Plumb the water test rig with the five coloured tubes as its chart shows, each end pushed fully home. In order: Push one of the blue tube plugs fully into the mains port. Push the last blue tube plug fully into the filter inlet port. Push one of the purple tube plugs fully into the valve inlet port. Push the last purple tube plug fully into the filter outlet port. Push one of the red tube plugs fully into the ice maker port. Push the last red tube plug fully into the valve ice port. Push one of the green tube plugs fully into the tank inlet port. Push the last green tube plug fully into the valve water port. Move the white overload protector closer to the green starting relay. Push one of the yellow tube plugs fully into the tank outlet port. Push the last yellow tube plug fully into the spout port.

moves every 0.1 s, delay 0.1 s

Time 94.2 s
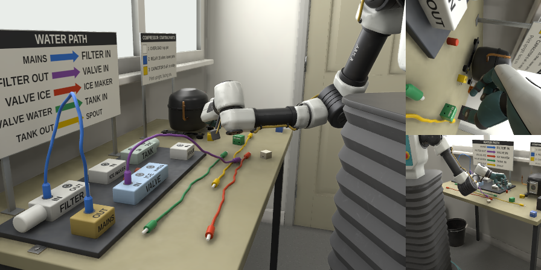C515 R515572530546558567417501556012t515527624i515566625m506543574r490540566l478539559e592547492

B504555500
B505559500
B505556500
B504547500
B502533500
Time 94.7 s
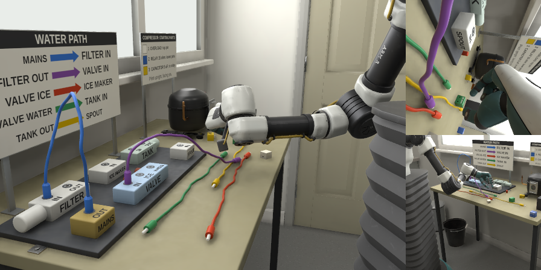C515 R518570501546558568417500556012t515527624i515566625m506543574r490540566l478539559e595547465

B501517500
hold
hold
hold
hold
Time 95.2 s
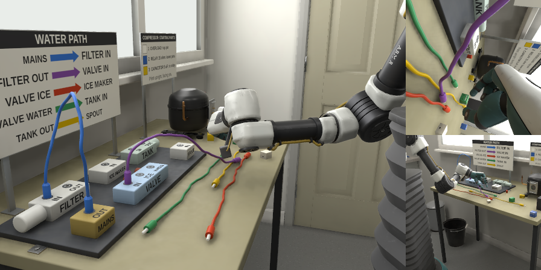C515 R519571494546558567417500556012t515527624i515566625m506543574r490540566l478539559e596546457

hold
hold
hold
hold
hold
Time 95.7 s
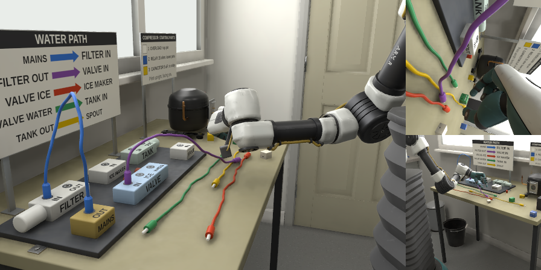C515 R519571493546558568417500556012t515527624i515566625m506543574r490540566l478539559e596547457

hold
R500503498t500501500i500499500
R499509498t500504499i501495499
R499516498t500500501i500499500
R500519499t501507499i501492498m500500499r500500499l501500499
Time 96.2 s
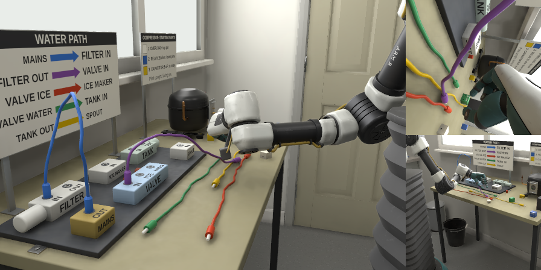C515 R519573493546558567417500556010t515528624i515565625m506543574r490540566l478539559e596547456

R500513499t500499500i500501500m500500501r500499500l501500500
R500505499t500499500r500500501
R500499499i499504501r500500501l500500501
hold
hold
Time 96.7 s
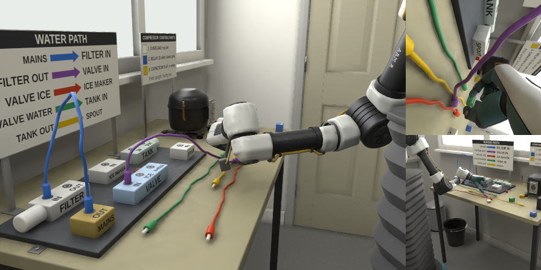C515 R519579493546558567417500556009t515529624i516564625m506543575r490540566l479539559e596549453

R502500504t500505500i500496500
R504501509
R506503514501500500500i501495500
R507503517t500504500i501495500
R508504519i500496500
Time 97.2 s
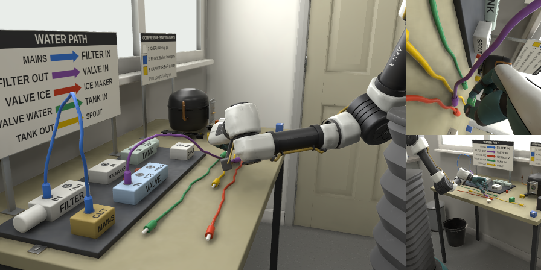C515 R520579496546558568417500556003t515533624i516560625m506543575r490540567l479539560e597547456

R508504519t500504500i500495500
R508505518t499504500i500495500
R507505517t500504500i501495500
R505508512500501499500t500504500i501496500
R504509508t500504500
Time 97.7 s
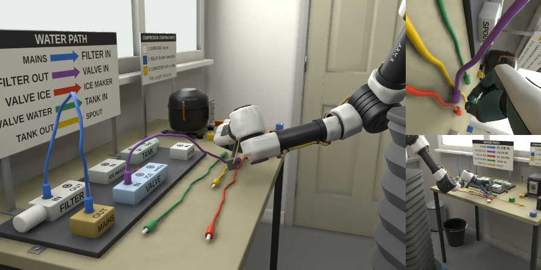C515 R524583506546557568417500556000t515539624i516553626m506543575r490540567l479539560e601542464

R502510503t500504499i500494498m500500499r500500499
R501508500t501508497i501491497l500500499
R500505498t500503498i500497499
R500502498t500495499i499509500
Rt500489500i498516501l500500501
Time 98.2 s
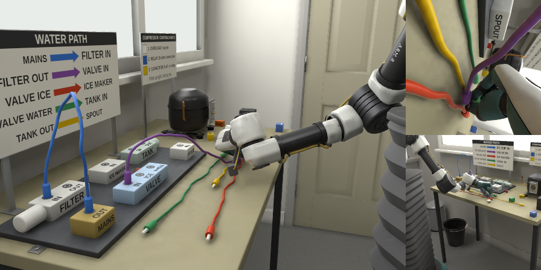C515 R525587508547557567418501557000t515539624i517550625m506543574r490540566l479539559e601543463

Rt500489501i498517501
Ri499510500
R501498498
R500498496
R499499494
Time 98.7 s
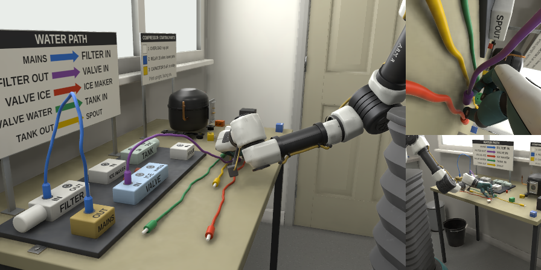C515 R525588508547557567418500557011t515528625i515566626m506543574r490540566l478539560e601543463

R497499491
R496498487
R495498485
R495498484
R495498485
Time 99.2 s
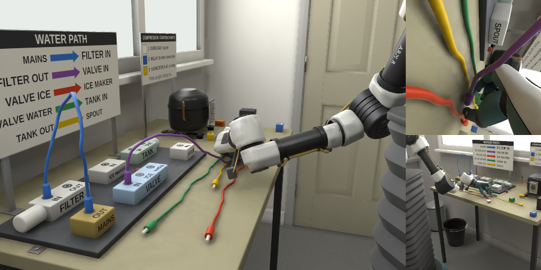C515 R524587504547557567418500557012t515528625i515566625m506543574r490540566l478539560e600545459

R494498486
R496498488
R497498491
hold
hold
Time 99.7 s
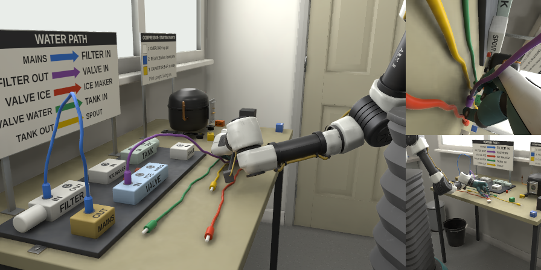C515 R522587498547557567418500557012t515528625i515566625m506543574r490540566l478539560e598548454

hold
Rt500508499i500495500
R500498499
Ri500495500
Rt500504500i500494500
Rt501502499i501495499
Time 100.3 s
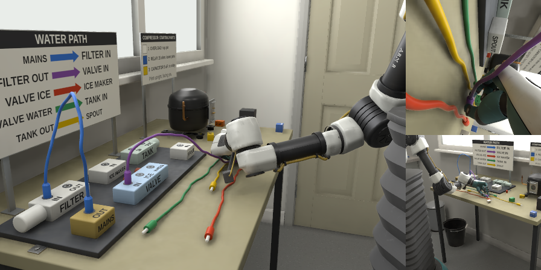C515 R522587497547557567418500557003t515534624i515562626m506543574r490540566l478539560e598549454

Rt501512496i502487495m500500498r500500498l501500498
Rt503522491i504479491m500500497r500500497
Rt503525490i504478490m500500497r500500497l501500497
Rt503525490i504478490m500500497r500500497
Ri503477490m500500497r500500497l501500497
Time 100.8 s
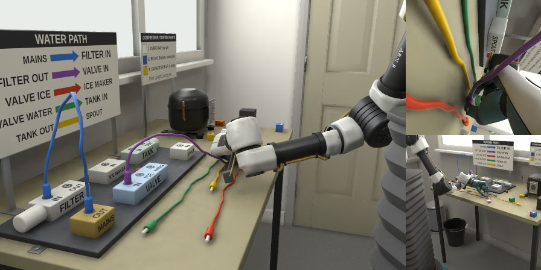C515 R522587497547557567418500557001t515536624i517559625m506543571r490540563l479539558e598549454

Rm500500497r500500497
Rt504524490m500500497r500500497l500500498
Ri500476489m500500497r500501497l500500498
hold
Rm500500497l500501498
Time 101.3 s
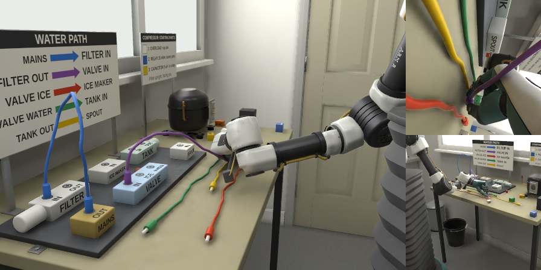C515 R522587497547557568418500557000t511537623i520559625m506543566r490540559l479539554e598549454

Rm500501498r499501498
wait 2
Rm500501499r500502499l500501499
hold
R499499499
hold
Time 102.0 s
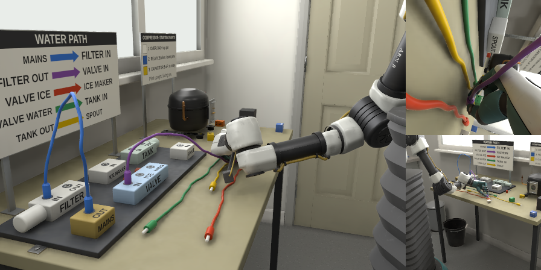C515 R522587497547557567418500557000t511537623i517559625m506545563r490543556l478541551e598549454

hold
R500498499
hold
Rt505518494i502481493
Rt502506498i501493498
Rt500499500i500501500
Rt500497500i500503500
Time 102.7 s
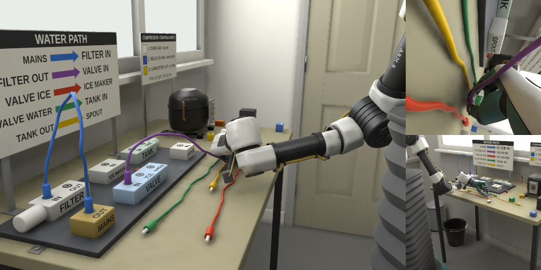C515 R521587497547557567418500557001t511536624i517560626m506545563r490543556l478541551e598549454

Rt500496500i500504500
hold
Rt501496500i500502500m500499502r500499501l500499501
Rt503497501i499501500m500499505r500499502l501498503
Ri498501500m500498507r500498506l501498505
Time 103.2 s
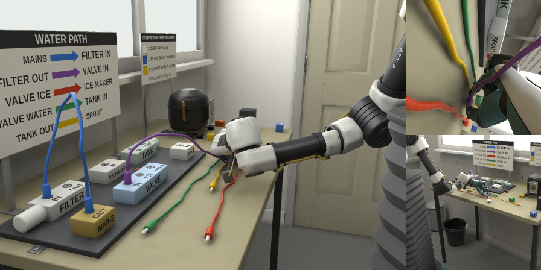C515 R521587497547557567418500557008t511531624i517564626m506544564r490542556l478541552e598549454

Rt503499501m500498505r500499504
Rm500498504
Rm500500502r500498503l500500502
Rm500500502r500498503
Rm500501502r500499503l500500502
hold
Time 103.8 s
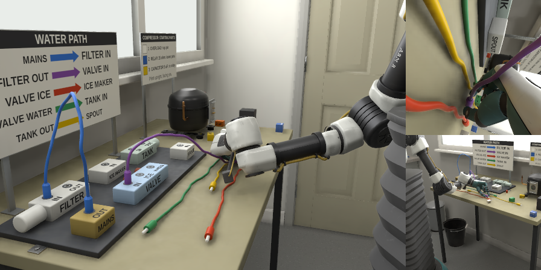C515 R521587497547557567418500557009t514529625i515565626m506542571r490539563l478539557e598549454

Rm500501502r500501501l500500502
Rr500501501
Rr500501501
Rm500501501r500500501
R501498498
Rt500507500i500494500
hold
Rt501507500i501494500
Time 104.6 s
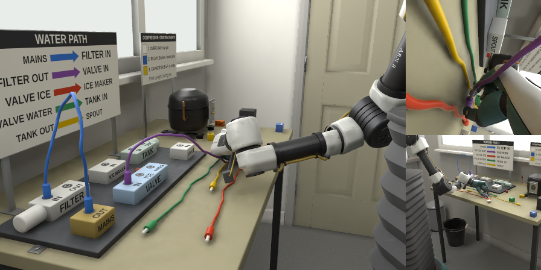C515 R522587497547557567418500557008t514530625i515564626m506544574r490540566l478539560e598549454

Rt501502499i501497499
Rt502511496i502488496m500500499r500501499l501500499
Rt502520492i503480492m500500497r500500497l501500497
Rt503527489i504475489
Rt503525490m500500497r500500497l501500497
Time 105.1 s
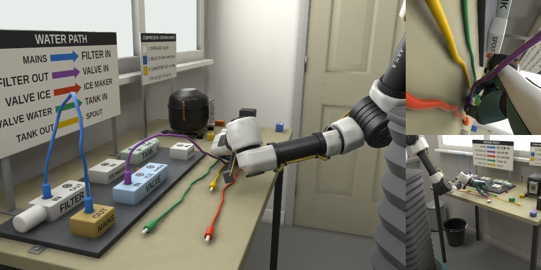C515 R522587497547557567418500557001t515535624i516559625m506544573r490540565l479539559e598549454

Rm500500497r500500497l501501497
Rm500500497r500500497
Ri503475488m500500497r500500497l500500498
Rt505524490m500500497r500500497l500500498
hold
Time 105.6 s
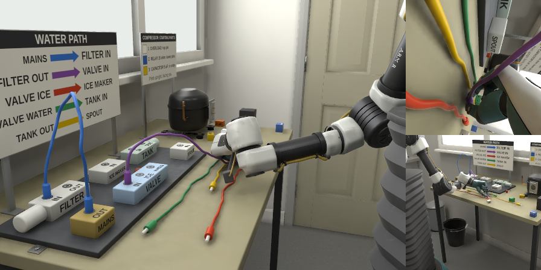C515 R522587497547557567418500557000t513536624i517559626m506544568r491540560l479540554e598549454

Ri505476489m500500497r499501498l500501498
hold
hold
R491487494497499503500m500501498r500502499l500501499
R481476488493499505500
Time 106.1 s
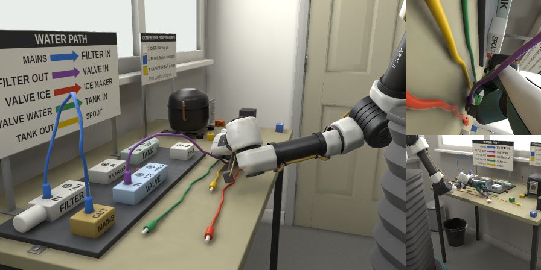C515 R522587497547557567418500557001t514536624i516559625m507544565r490541557l479541552e598549454

R469472481489498508500
R463477476486497509500
R458480472484496509500
R457481472483496509500
R457482471483496510500t506525489r500501499
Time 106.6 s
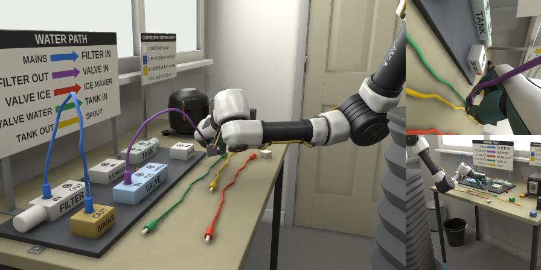C515 R507577488536574557415500553001t514536624i516559625m507545563r490542556l478542551e589548454

R457481471483496510500
R457482471483496509500
R456482471483496509500
R456483471483496509500
R456484471483496509500
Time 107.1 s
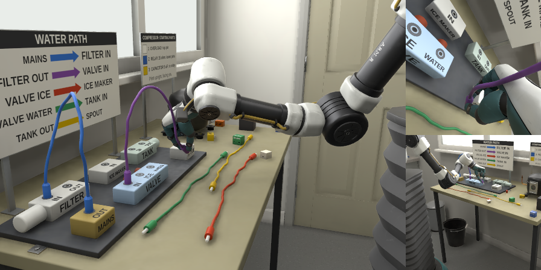C515 R484570473520592534412502547001t515536624i516559625m507545563r490543556l478542551e573546448

R456487471483496509500
R456489470483496509500
R456492470483496509500
R456494470483497509500
R457496471482497508500
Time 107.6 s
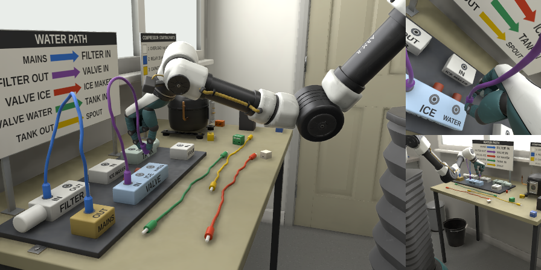C515 R461565458504600507409501541001t515536624i516559625m507545563r490543556l478542551e558541441

R458497471482496508500
R459498471482496507500
R461498471482497507500
R463499471482497508500
R466501473483498508500
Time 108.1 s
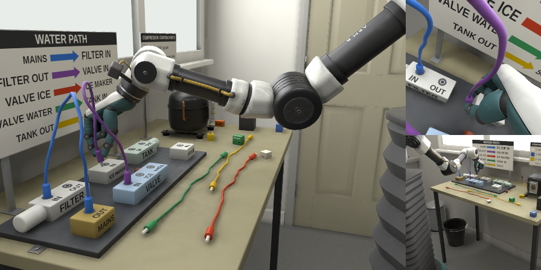C515 R439564443493597476406502535001t515536624i516559625m507545563r490543556l478542551e544532434

R473508478486499506500
R482512484490500505500
R492511491495500503500
hold
hold
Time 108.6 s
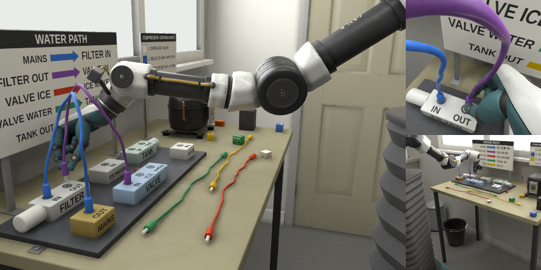C515 R426568432485588456405500532001t515536624i516559625m507545563r490543556l478542551e536525430

hold
hold
hold
R502499499
R503498499
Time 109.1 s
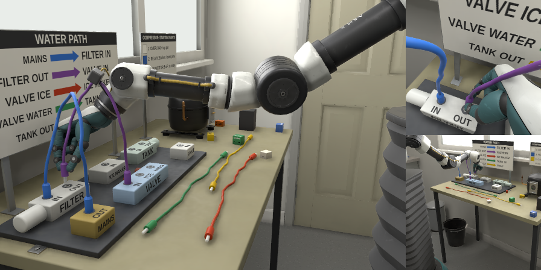C515 R426568432485588456405500532001t515536624i516559625m507545563r490543556l478542551e536525430

hold
hold
hold
R502500498501500500500
R503502497502500500500
R503505496503500500500
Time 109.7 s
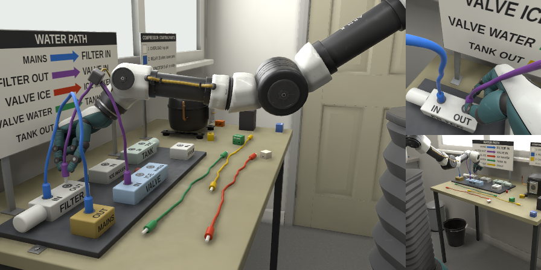C515 R427568432485588456405500532001t515536624i516559625m507545563r490543556l478542551e537525430

R503506497
R502506497
R502505498
hold
R502503499500500499500
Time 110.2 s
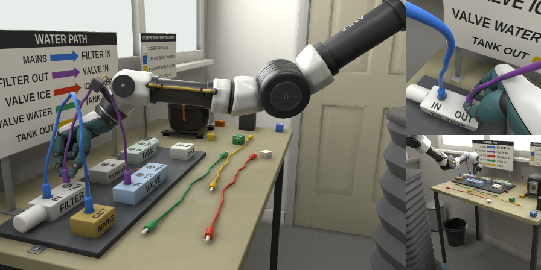C515 R427571431484590458405499532001t515536624i516559625m507545563r490543556l478542551e537526428

hold
hold
hold
hold
R502502498t505534482i507466481
R503504498t506539479i508462477
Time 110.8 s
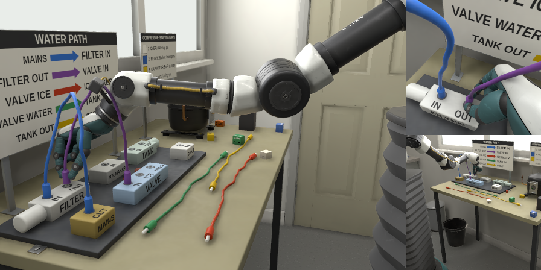C515 R427572431485590458405499532001t515536624i516559625m507545563r490543556l478542551e537526428

R503507497i509462476
R504510497t506539478
R504511496
R504512497
hold
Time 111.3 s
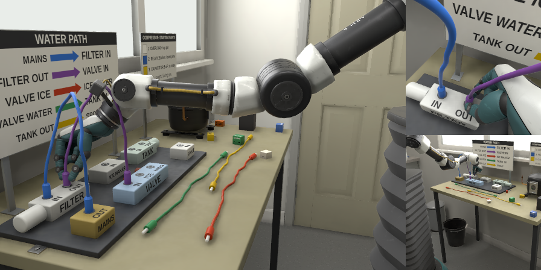C515 R427574431484590458405498532000t515537624i516559625m507545563r490543556l478542551e537526428

R504508497
hold
Rt507537479
R503508497
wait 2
R503505497
R502503497t504529486i506469484
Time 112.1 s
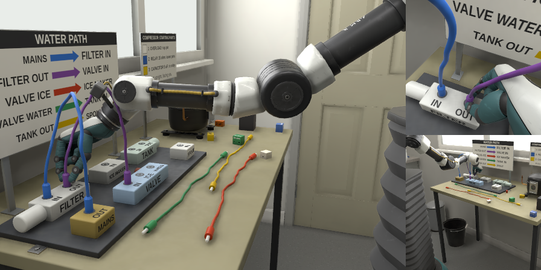C515 R427574431484589458405498532000t515538623i516560625m507545563r490543556l478542551e537526428

R502501498t502510497i502488497
R502499498t500499500i500501500
R502498498t500497500i499503500
Rt500496499i499504499
Rt500492500i499506499m500498503r500498504l500500503
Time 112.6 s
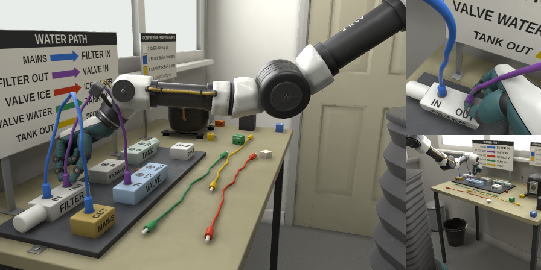C515 R427574431485590458405499532004t515535624i515563625m507545563r490543556l478542551e537526428

R503496501501500500500m500499503l500499503
R509490510505499500500i500501501m500499507r500498507l501498506
R518485521510497499500t500499501m500501505l500499503
R527481526515497497500m500500503r500500504l500500503
R532481526519497496500t500500501i500499500m500500505r500500502l501499503
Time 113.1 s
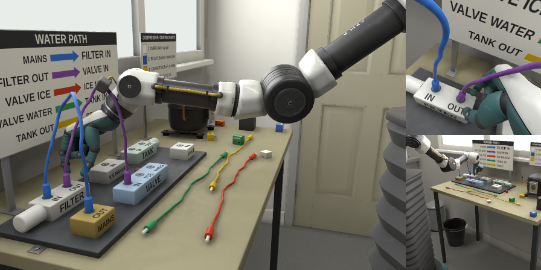C515 R432571436487593466405498530013t515528624i515567626m507544570r490540563l478540556e540529430

R537481524520498496500m500499504r500500502l501499503
R540483524520500496500r500500502
R545486526520502495500
R548490527519503495500
R551497530517504494500
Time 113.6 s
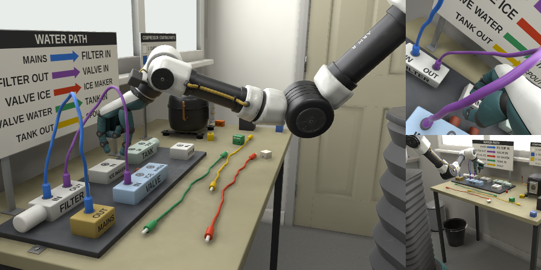C515 R451564450494600499404495529012t514528625i515566626m507543574r490541566l479539560e553539438

R550504531515504493500
R549511533513504492500
R547515533512504492500
R547516532512504492500
R548515531513504492500
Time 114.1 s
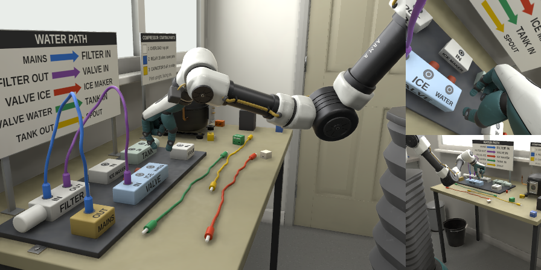C515 R475568467506597522406498534012t514528625i515566626m507543574r490541566l479539560e570544450

R549511530515504492500
R550508530517504492500
R550505529518504492500
R550505527518504492500
R551505527518504492500
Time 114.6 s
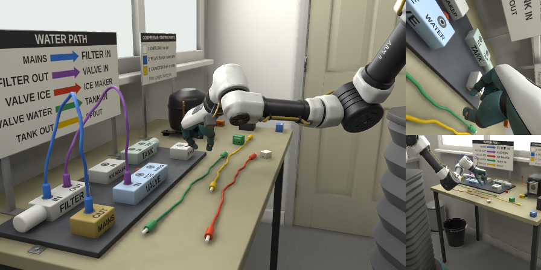C515 R500573483521586546409500540012t514528625i515566626m507543574r490541566l479539560e589542463

R551506527518504492500
R551506528518504491500
R549509527517504491500
R542513523514503492500
R532516518511503494500
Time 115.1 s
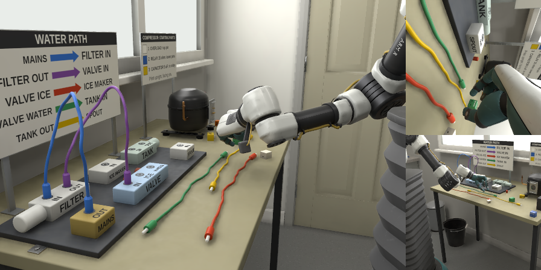C515 R526576498535566567411500546012t514528625i515566626m507543574r490541566l479539560e606536472

R518511510
R507505503503501498500
hold
hold
hold
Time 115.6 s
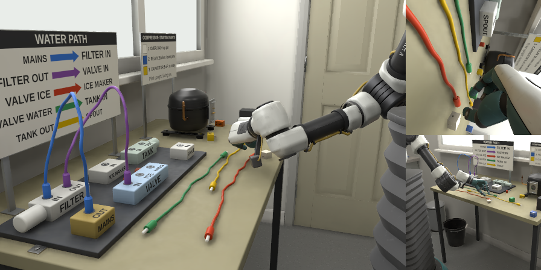C515 R533580502539558571412500548012t514528625i515566626m507543574r490541566l479539560e612536471

hold
hold
R497499498
hold
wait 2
R503506505
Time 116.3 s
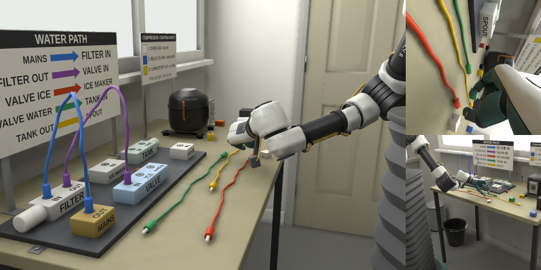C515 R532580502539559571412500548012t514528625i515566626m507543574r490541566l479539560e611536470

R507512510500501500500
R509516513
R506515510500501501500
R503511505
R501506501
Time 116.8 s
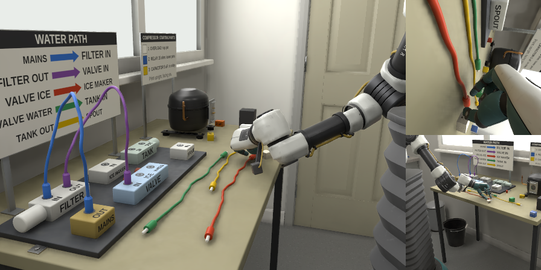C515 R535587507540559570413500549012t514528625i515566626m507543574r490541566l479539560e613535471

hold
hold
hold
Rt501507500i501494500
hold
Rt500507500i500493500
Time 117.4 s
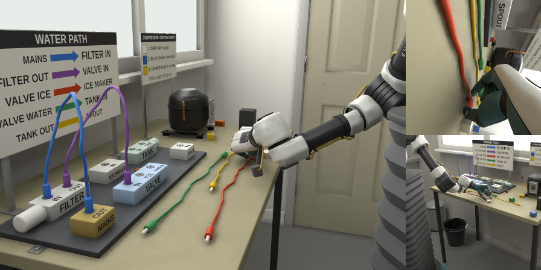C515 R535588507540559570413500549008t515531625i515564626m507543574r490541566l479539560e613536470

Rt500506500i500493500
Rt500503499i500497499
Rt501512496i502489496m500501499r500500499l500500499
Rt503521491i504480491m500500497r500500497l500500497
Rt503526488i505475488l501500497
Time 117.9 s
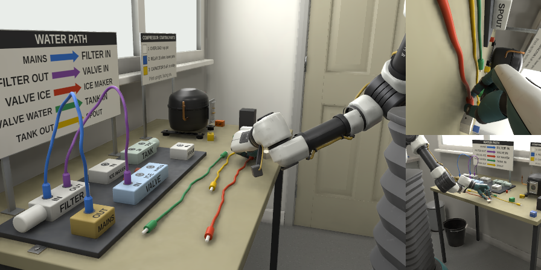C515 R535588507540559570413500549002t515535625i516560626m507544573r490541565l479539559e613536470

Rt503525489m500500497r500500497
Ri504475489m500500497r500500497l501501497
Rm500500497
Rm500500497r500500497l500500498
Rm500500497r499500497l500500498
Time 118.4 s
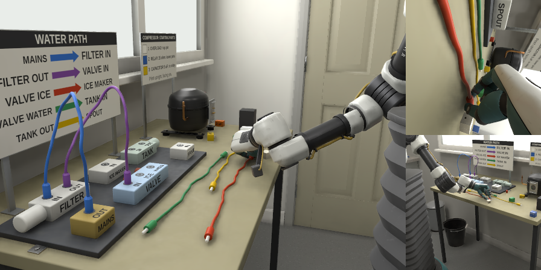C515 R535588507540559570413500549000t515536624i517559625m507543568r491541561l479540554e613536470

hold
Rm500500497r500501498l500501498
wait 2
Rt501513496i501487496
Rt500499500i500499500m500500501r500499501l500500501
Rt500498500i500502500
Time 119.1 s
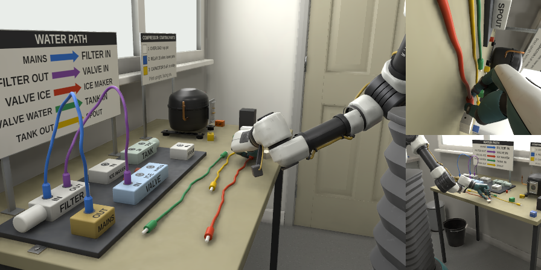C515 R535588507540559570413500549001t515536624i516559626m507544564r490541557l479541552e613536470

Rt500497500i500503500
Ri500503500
hold
hold
hold
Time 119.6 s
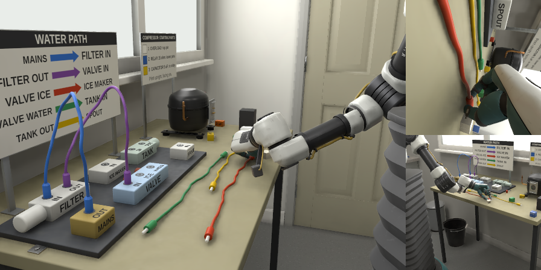C515 R535588507540559570413500549006t515532624i516562625m507544565r491540558l478541553e613536470

R499498499
hold
Rt500505500i500495500m499500509r500500508l500499507
hold
Rt500505500i500494500
Rt501505498i501494498r499500501
